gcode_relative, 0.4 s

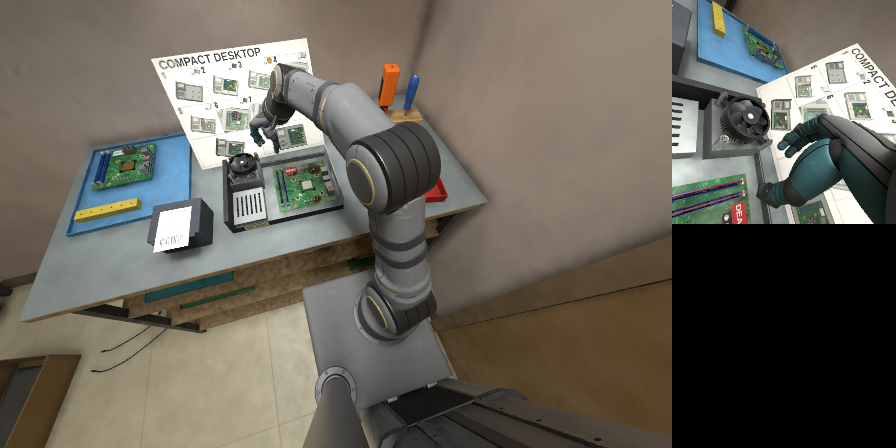R 540 184 125, 1 1 -100, 74 67 1, 44, tips 13 11 104, 18 68 106, 3 68 106. Base. Camera 4 141 556, 48 -14 -86, -28 -96 0

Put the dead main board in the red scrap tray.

G91 G1 X0.3 Y-0.4 Z-8.1 A0.0 B0.0 C0.0 S44.0
